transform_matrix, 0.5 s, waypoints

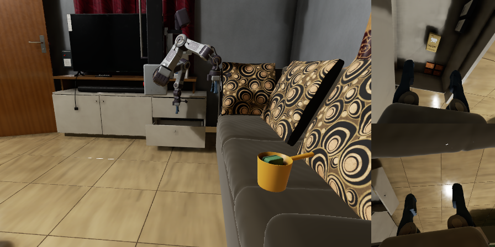R 360 -368 656, 0 0 -100, 0 -100 0, 72. L 185 393 363, 0 0 -100, -19 -98 0, 72. Base. Camera 45 -1717 826, 10 96 -27, 99 -10 1
right matrix: 1.000 0.000 0.000 0.360 0.000 -1.000 0.001 -0.368 0.000 -0.001 -1.000 0.656; gripper: 0.072
left matrix: 0.982 -0.188 0.000 0.185 -0.188 -0.982 0.001 0.393 0.000 -0.001 -1.000 0.363; gripper: 0.072
base: 0.000 0.000 0.000

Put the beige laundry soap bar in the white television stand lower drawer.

right matrix: 1.000 0.000 0.000 0.360 0.000 -1.000 0.000 -0.368 0.000 0.000 -1.000 0.656
left matrix: 0.982 -0.188 -0.003 0.185 -0.188 -0.982 0.000 0.393 -0.003 0.000 -1.000 0.366
